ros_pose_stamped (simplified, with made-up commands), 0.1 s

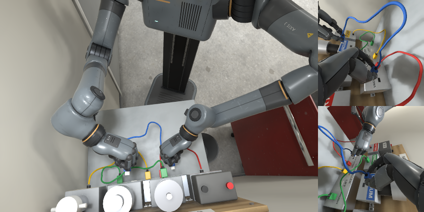R 662 7 224, 52 24 -82, -26 96 12, 7, tips 19 29 123, 25 61 125, 6 45 63, -14 43 56. L 598 139 101, 53 26 -81, -57 81 -11, 7, tips 19 -29 124, 25 -61 125, 6 -45 63, -14 -43 56. Base. Camera 656 113 792, -35 -12 -93, -32 95 -1
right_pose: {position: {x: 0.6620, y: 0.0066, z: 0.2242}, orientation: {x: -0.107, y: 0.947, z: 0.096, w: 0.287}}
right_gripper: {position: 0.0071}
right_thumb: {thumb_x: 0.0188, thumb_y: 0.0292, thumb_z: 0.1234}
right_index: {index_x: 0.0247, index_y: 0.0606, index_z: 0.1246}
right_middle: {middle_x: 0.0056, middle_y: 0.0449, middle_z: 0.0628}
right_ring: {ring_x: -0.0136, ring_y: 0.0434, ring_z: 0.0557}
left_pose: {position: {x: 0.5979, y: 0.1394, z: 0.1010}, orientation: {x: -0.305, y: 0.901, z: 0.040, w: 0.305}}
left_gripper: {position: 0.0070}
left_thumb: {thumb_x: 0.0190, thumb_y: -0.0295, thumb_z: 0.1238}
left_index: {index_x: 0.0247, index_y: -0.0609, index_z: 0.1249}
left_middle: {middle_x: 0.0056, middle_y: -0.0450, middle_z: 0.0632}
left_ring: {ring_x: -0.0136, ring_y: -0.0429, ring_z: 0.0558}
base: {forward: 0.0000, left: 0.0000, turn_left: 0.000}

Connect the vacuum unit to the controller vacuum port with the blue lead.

right_pose: {position: {x: 0.6664, y: 0.0055, z: 0.2128}, orientation: {x: -0.112, y: 0.948, z: 0.093, w: 0.282}}
right_gripper: {position: 0.0000}
right_thumb: {thumb_x: 0.0215, thumb_y: 0.0435, thumb_z: 0.1193}
right_index: {index_x: 0.0237, index_y: 0.0471, index_z: 0.1195}
right_middle: {middle_x: 0.0056, middle_y: 0.0450, middle_z: 0.0632}
right_ring: {ring_x: -0.0135, ring_y: 0.0435, ring_z: 0.0556}
left_pose: {position: {x: 0.5978, y: 0.1394, z: 0.1010}, orientation: {x: -0.305, y: 0.901, z: 0.040, w: 0.305}}
left_gripper: {position: 0.0000}
left_thumb: {thumb_x: 0.0210, thumb_y: -0.0455, thumb_z: 0.1188}
left_index: {index_x: 0.0237, index_y: -0.0467, index_z: 0.1197}
left_middle: {middle_x: 0.0056, middle_y: -0.0450, middle_z: 0.0633}
left_ring: {ring_x: -0.0135, ring_y: -0.0430, ring_z: 0.0562}
base: {forward: -0.0001, left: 0.0000, turn_left: 0.000}
